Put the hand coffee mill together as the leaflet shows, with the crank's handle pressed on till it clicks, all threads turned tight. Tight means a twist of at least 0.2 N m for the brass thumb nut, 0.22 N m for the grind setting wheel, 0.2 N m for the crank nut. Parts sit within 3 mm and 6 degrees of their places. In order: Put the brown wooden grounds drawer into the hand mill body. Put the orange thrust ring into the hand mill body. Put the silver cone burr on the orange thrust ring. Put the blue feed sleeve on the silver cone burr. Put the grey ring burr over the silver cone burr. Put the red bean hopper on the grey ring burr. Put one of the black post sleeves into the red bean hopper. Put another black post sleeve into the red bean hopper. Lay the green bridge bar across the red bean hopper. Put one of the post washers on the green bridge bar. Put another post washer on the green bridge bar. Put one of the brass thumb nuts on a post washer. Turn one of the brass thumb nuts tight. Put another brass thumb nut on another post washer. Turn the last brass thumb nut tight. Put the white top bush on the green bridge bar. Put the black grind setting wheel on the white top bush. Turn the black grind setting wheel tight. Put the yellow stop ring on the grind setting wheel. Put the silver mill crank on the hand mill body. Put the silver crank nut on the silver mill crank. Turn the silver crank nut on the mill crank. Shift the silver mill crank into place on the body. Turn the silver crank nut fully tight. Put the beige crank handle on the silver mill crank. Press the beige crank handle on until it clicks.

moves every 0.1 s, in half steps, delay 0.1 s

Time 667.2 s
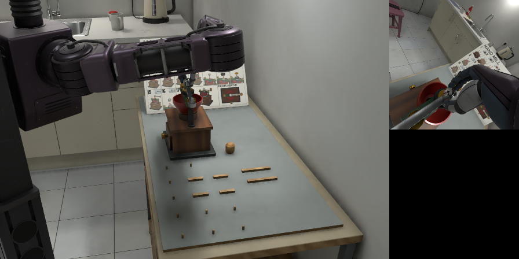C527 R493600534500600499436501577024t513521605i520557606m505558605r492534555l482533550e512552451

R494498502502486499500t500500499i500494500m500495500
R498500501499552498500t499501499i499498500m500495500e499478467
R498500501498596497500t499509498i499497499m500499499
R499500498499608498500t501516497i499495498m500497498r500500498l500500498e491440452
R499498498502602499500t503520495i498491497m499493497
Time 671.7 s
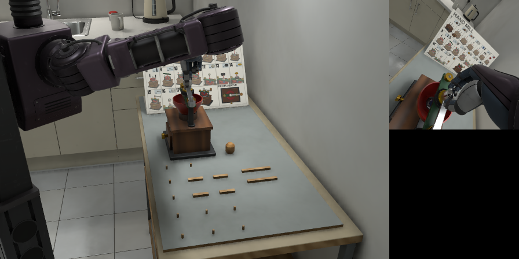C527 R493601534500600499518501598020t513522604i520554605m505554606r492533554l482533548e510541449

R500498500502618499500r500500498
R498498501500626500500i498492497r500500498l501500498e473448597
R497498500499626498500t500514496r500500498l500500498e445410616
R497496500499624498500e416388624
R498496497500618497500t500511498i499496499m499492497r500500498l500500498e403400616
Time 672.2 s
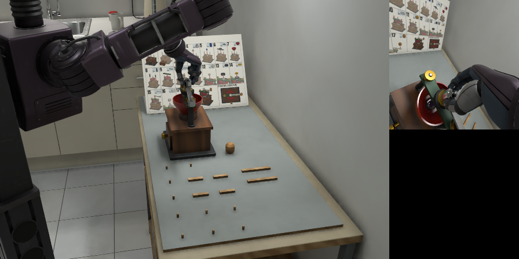C527 R493601534499600499592501539020t513521604i520553605m506554606r492533551l483533545e501527471

R498496497500586497500t501512497i499495499r500500498l500501499e422434581
R499496498500544497500t501514496m499491496l500501499
Rt501511498m500492497r500501499
Rt501511497l500501499
Rt501513496
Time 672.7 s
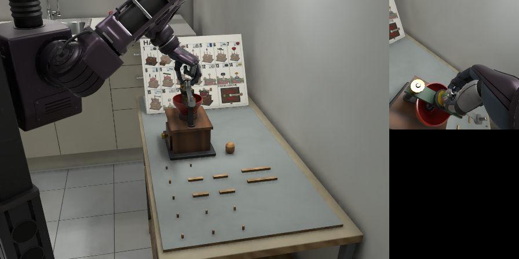C527 R493601534500600500600500501020t513520604i520553605m505553606r492534549l482534544e490519481

R497496500500500500500t500509498i499497499m500495498
R496498498500502500500t500502500i500499500m500499500l500499500e492492503
R497498500500488500500t500498500i500502500m500502500l500499501e495488493
R497498500500444500500t500497500i500504500m500504500
R497498500500402503500t500495500i500507500m499509499r500499501l500500501
R496500498500380503500m500508499r500500503l500500501e578550388
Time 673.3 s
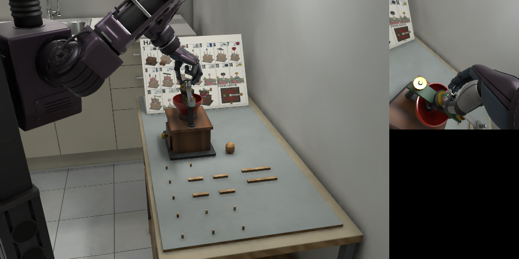C527 R493600534500600500597500522026t513518604i520556605m505557606r492534548l482533544e491518479

R496500501501374502500t500499500i500504500m500504499r500500503l500500503e589588375
R498502501501374502500t500501500r500500502l500500503e575598377
R498500501500380500500t500502500m500499500r499501503
R497498502502392499500r499500504l501499503
R494498502503404500500r500500502l500500501e512526458
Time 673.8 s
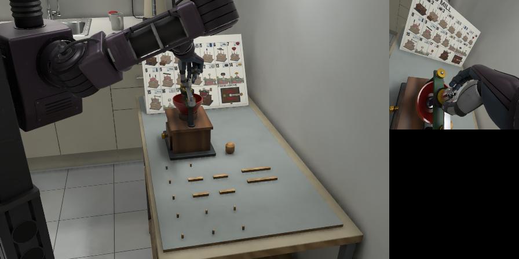C527 R493601534500600498533501594033t513516604i520561605m505562605r492534553l482533547e507533454

R497498502501412502500r500500502l500500501e518550473
R498500501501412502500l500500501e523576484
R498500501501410502500t500501500i500499500m500499500e523592498
R497500500501402502500t500505500i500495500m500495500
R496498501500392500500
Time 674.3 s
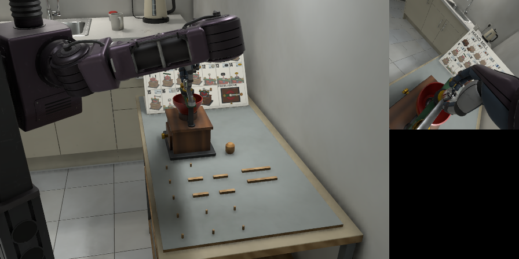C527 R493601534500600499461501592031t513517604i520561605m505561605r492534555l482533549e511546448

R494498502503408500500t500505500i500495500m500495500
R494498502503444500500t500504500i500495500m500495500
R497500500502508499500t499500500i500495500m500495500
R498500501498568497500i500495500m500495500
R500500500498604497500t499507498i499498499m500498499e495454447
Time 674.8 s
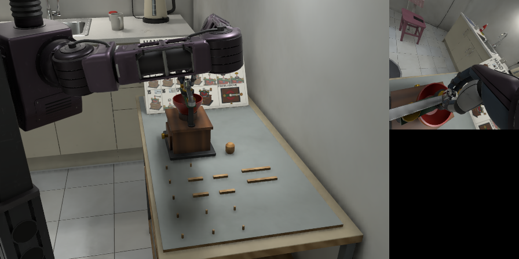C527 R493601534500600500428500569022t514519605i521554606m505554606r492534555l482533550e512554455

R499500498499608498500t501514497i499496499m500496498r500500498l500500499
R499500498502602499500t503519494i498493497m500493496l501500498e488442476
R497500500502596499500t503517495i498491497r500500497e493466493
R496498501502596499500l501501498e499494508
R498498501502602499500t503515496m499491497r500500498l501500498
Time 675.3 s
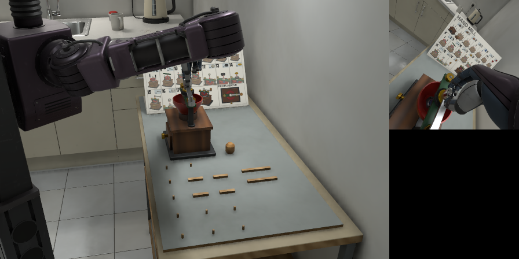C527 R493601534500600499504501600019t512523604i520554605m506555605r492534553l482533548e510544448

R498498501502614499500r500500498l500500498e496486557
R498498501502622499500e478448588
R497498502500626500500m500492497r500500498l500500498e454410610
R498498501499624498500e428390623
R497496500499622498500r500500498l500501498e408392620
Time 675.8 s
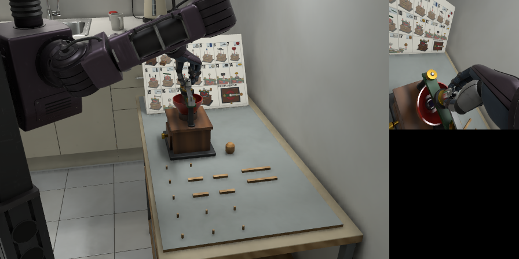C527 R493601534499600500584501554019t513522604i520554605m505554605r492534550l482533545e507536463

R499496498500600497500e414418597
R499496498500560497500
R499496498500524500500t503516495r500501499l500501499
Rt503514496i499493498m500494497
Rt503511497i499494498m500495497
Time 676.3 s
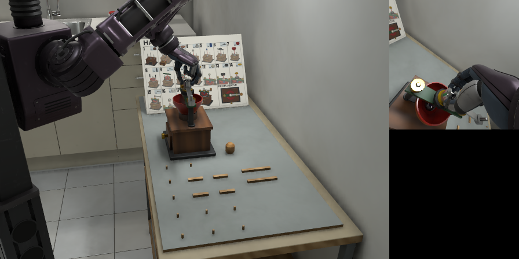C527 R493601534500600500600500502019t513522604i520554605m505554605r492534548l482535543e492520481

Rt502510497m500496498
Rt500504499i499498499m500499499
Rt499500500i500501500m500501501
Rt500498500i500503500m500503500
Rt500496500i500505500m500505500
Rt500494500i500508500m500508500r500500502l500499501
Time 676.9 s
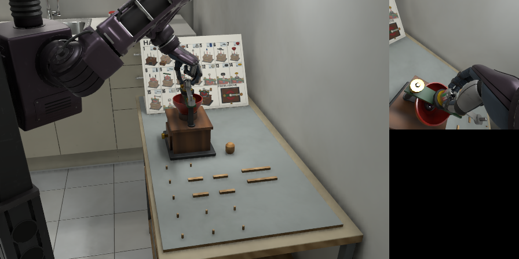C527 R493600534500600500600500501024t513519605i520556605m505556605r492535548l482535543e492520481

Rt499496500i500506500r500499505l500498505
Rt499499500i500503500l500499503
Rr500500502l500500502
Rr500500502l500500501
hold
Rl500500501
Rr500500502l501500503
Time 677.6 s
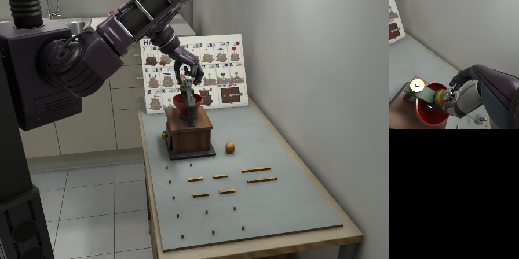C527 R493600534500600500600500501035t513515604i520563605m505563605r492534554l482533547e492520481

hold
R498488501e487484499
R498466501e469458495
R497450495499490498500t500503500i500499500m500499500e467446477
R496452481499470498500t500508499i499496500m500496499r500500499l500500499e488456448
R499468467500450500500t500503500i500499500m500498500r499500500l500499500e513476420
